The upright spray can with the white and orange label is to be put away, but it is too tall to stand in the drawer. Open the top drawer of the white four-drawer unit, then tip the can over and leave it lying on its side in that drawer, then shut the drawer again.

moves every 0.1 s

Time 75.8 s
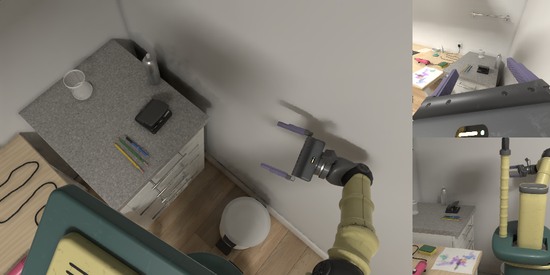C568 R546699325410507543539466586110e563660239

hold
R500497500
R500490500e500491500
R500483500e501483500
R500482499e501480500
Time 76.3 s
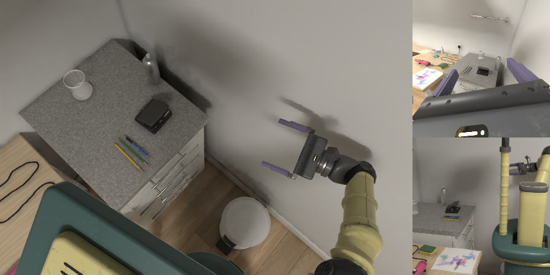C568 R546694325410507543539466586110e563656239

R500487499e501486500
Re500494500
hold
hold
R500499500
hold
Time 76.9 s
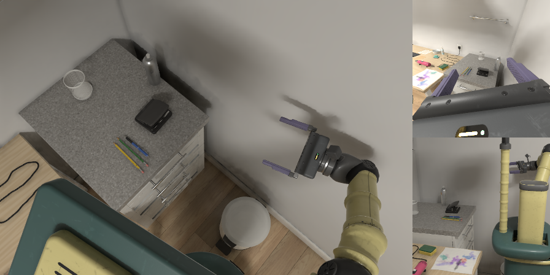C568 R546692325410507543539466586110e563653239

R499501500
R496505500501500499500
R492511500502500497492
R485521501504499494500
R479531501506498491492
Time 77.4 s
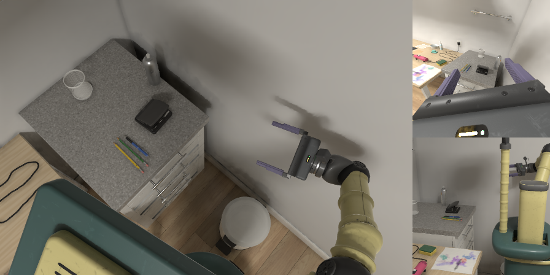C568 R541699325410510543536460584094e563653240

R474539501508498489500
R471543501508499488492
R470545502508499488500
R470545502509498488492
R471545502509498487500
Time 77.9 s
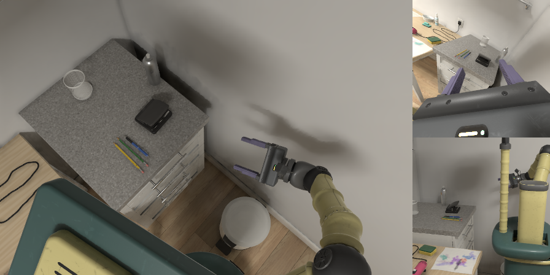C568 R525723327413523543522440577078e564655245

R471545501508498487492
R470544501508498487500
R470544502508499488492
R471545502509499488500
R471545502509499487492
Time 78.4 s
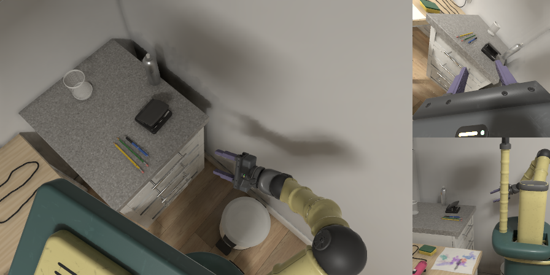C568 R511745328417534545507427568062e567663255

R471544502508499487500
R471544502508498487492e507527527
R471544502509498488500e501528532
R470544502509498488497e485523539
R471544502509499487500e473519543
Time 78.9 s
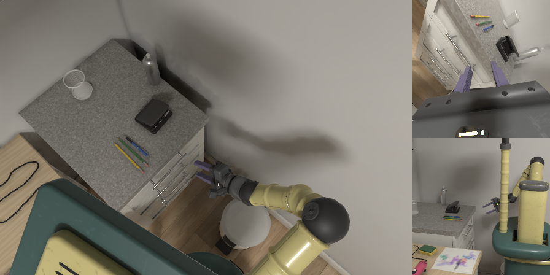C568 R493772329426546549485417554043e568677272

R471544502509499487500e465519545
R473544503509499487500e461522545
R473544503508499487500
R475540502508499488500
R479533502507499490500
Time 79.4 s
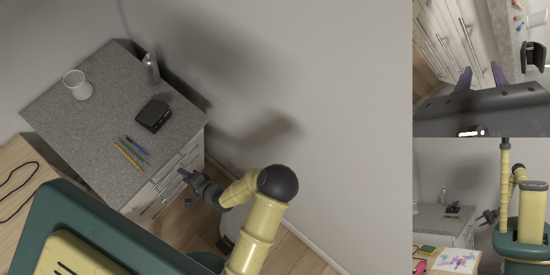C568 R479794331435553555466415541043e547690295

R486522501505499493500
R491512501503500496500
R496505500501500498500
hold
hold
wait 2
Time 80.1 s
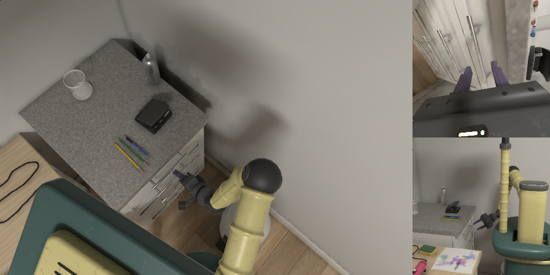C568 R475801331438555557459416537043e538695301

R498502502500500500496
R495505505500500500494
R490510509
R487513512500500500497
R485515513e492518508
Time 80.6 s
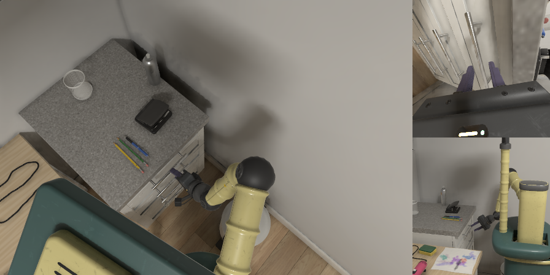C568 R470806335438555556459416537034e534699303

R484515514e491518508
R486513512e489514507
R489509509e490510505
R493506506e494507503
R496503504500500500497e496504502
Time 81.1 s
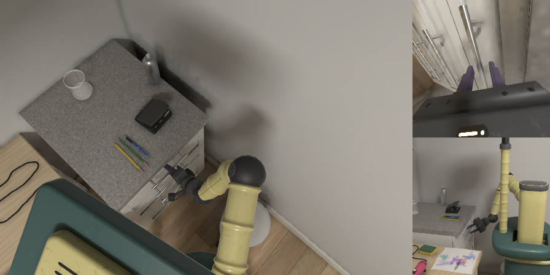C568 R464811341438555556459416537034e530706306

Re498502501
hold
R501500499500500500469
R500500500
hold
hold
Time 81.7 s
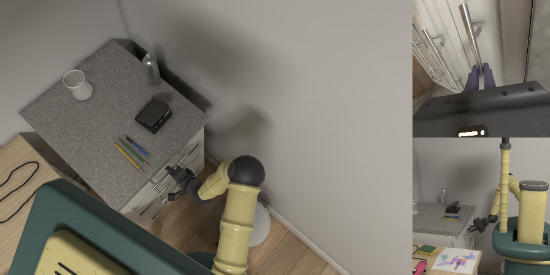C568 R464811341438555556459416537012e529707307

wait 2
R501499499
R503499497
R509499492
R516499485
R524499478
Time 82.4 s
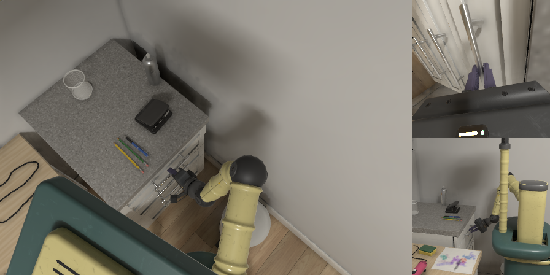C568 R468811338438554557460416536012e531706306

R531499472
R535499469
R536499468
R537499467
R537499466
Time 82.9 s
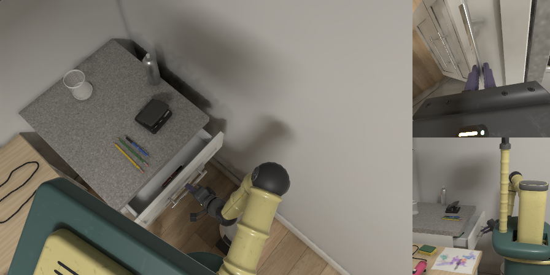C568 R486812321438554556459416536012e546706301

R537499467
R537499467
R537499467
R537499466
R537499466
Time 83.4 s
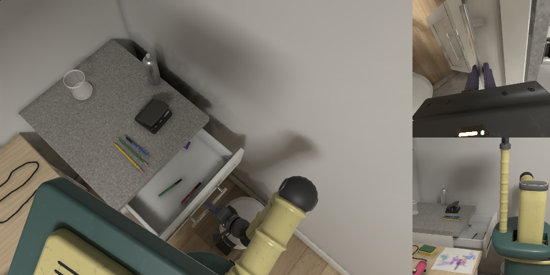C568 R504812304438554556459416536012e563707292

R538499466
R536499468
R533499470500501500500
R528499475
R523499480
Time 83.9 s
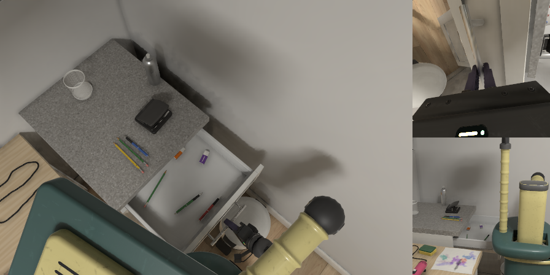C568 R524812287438554556459416536012e579708279

R517499485
R511499490
R506499495
R503499498
hold
hold
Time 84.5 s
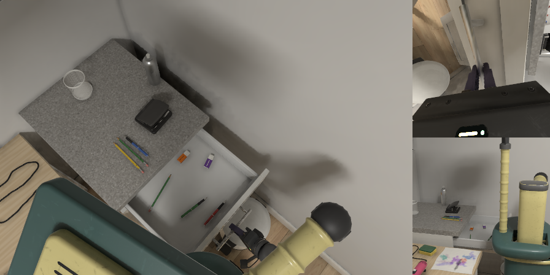C568 R527812283438554556459416536012e582707274

R500500500500500500500
hold
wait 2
R500500500500500500528
hold
hold
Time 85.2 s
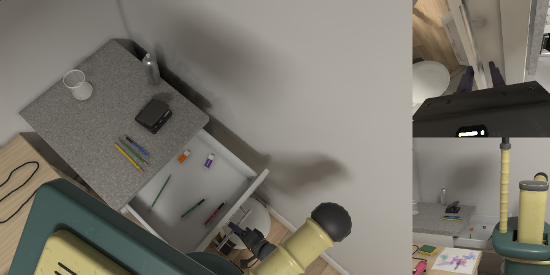C568 R528812283438555556459416536035e582707274

hold
R501498499
R504495496
R508490494500501501500
R509481495499502502503
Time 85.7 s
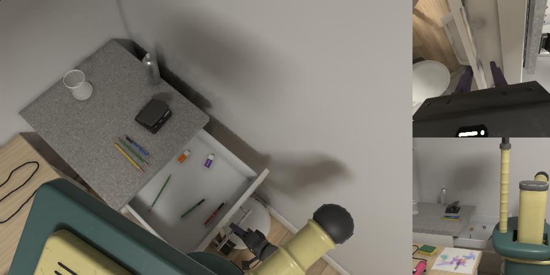C568 R529809282438554556460416537040e583705272

R508472500499502503506
R504463508498503506500
R499457515497504509505
R494453522497505510500e476455497
R491453526497506511505e472457498
